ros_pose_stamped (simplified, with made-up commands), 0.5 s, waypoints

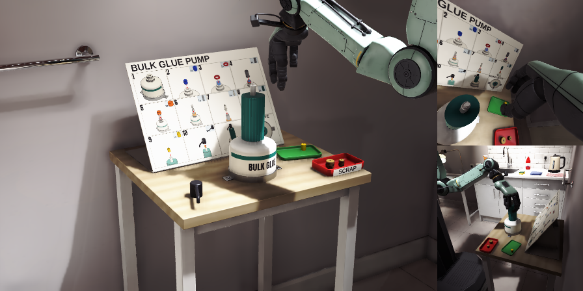R 571 14 231, 2 -1 -100, 87 -50 3, 42, tips 20 26 149, 30 87 150, 8 86 150, -13 48 79. Camera -647 963 607, 80 -50 -34, -53 -85 -1
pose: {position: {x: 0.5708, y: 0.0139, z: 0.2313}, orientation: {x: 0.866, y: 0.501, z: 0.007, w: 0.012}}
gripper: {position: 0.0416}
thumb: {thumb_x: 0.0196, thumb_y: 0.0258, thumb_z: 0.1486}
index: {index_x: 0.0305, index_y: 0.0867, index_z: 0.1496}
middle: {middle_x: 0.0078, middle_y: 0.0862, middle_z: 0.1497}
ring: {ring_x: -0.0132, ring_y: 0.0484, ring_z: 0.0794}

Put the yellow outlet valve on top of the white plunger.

pose: {position: {x: 0.5882, y: -0.0723, z: 0.1346}, orientation: {x: 0.835, y: 0.550, z: 0.019, w: 0.024}}
gripper: {position: 0.0245}
thumb: {thumb_x: 0.0198, thumb_y: 0.0345, thumb_z: 0.1487}
index: {index_x: 0.0305, index_y: 0.0768, index_z: 0.1497}
middle: {middle_x: 0.0078, middle_y: 0.0786, middle_z: 0.1498}
ring: {ring_x: -0.0132, ring_y: 0.0484, ring_z: 0.0795}
